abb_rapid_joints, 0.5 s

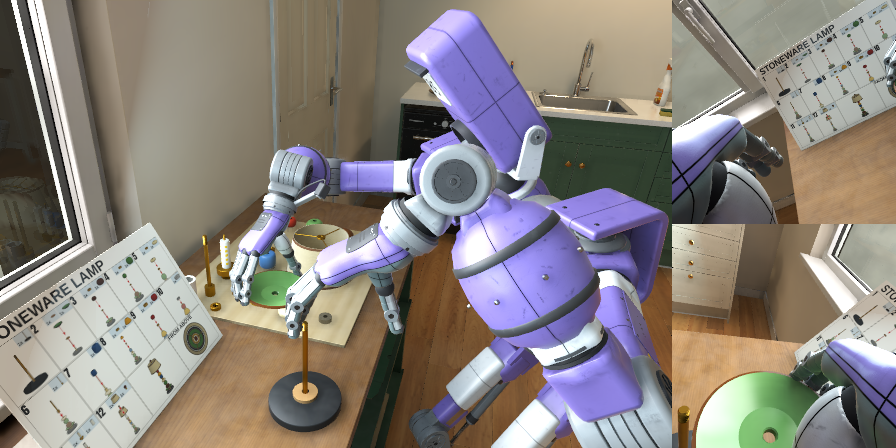R joints 103 47 -57 114 75 -74 41, 516 -79 222, -11 24 -97, 90 43 0, 96, tips 15 -14 122, 21 114 120, 4 106 125, -13 106 122. L joints 112 55 -36 109 83 -102 22, 493 229 362, 0 0 -100, -91 42 0, 96, tips 15 12 123, 21 -106 124, 4 -106 125, -13 -107 122. Torso joints 372. Base. Camera 675 669 722, -31 -84 -44, -94 34 3
T_ROB_R: MoveAbsJ [102.6,47.3,-57.2,113.7,74.9,-74.4,40.7], vmax, fine, tool0;
T_ROB_R: g_MoveTo 96.0;
T_ROB_R: Set_thumb [14.6,-14.4,121.7];
T_ROB_R: Set_index [21.4,113.7,119.9];
T_ROB_R: Set_middle [4.0,106.4,124.7];
T_ROB_R: Set_ring [-12.5,105.6,121.6];
T_ROB_L: MoveAbsJ [111.7,54.7,-36.4,108.9,83.2,-102.0,22.4], vmax, fine, tool0;
T_ROB_L: g_MoveTo 96.0;
T_ROB_L: Set_thumb [15.1,12.0,123.1];
T_ROB_L: Set_index [21.1,-105.7,124.2];
T_ROB_L: Set_middle [4.0,-106.2,125.3];
T_ROB_L: Set_ring [-12.5,-106.9,121.5];
Set_torso [372.3];
Set_base [0.0,0.0,0.0];

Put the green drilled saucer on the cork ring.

T_ROB_R: MoveAbsJ [103.5,45.8,-58.7,115.1,73.6,-74.7,44.0], vmax, fine, tool0;
T_ROB_R: g_MoveTo 94.6;
T_ROB_R: Set_thumb [14.0,-3.3,123.7];
T_ROB_R: Set_index [19.5,97.5,124.9];
T_ROB_R: Set_middle [5.5,100.4,125.8];
T_ROB_R: Set_ring [-12.5,105.1,121.2];
T_ROB_L: MoveAbsJ [111.6,54.9,-36.3,108.9,83.3,-101.9,22.3], vmax, fine, tool0;
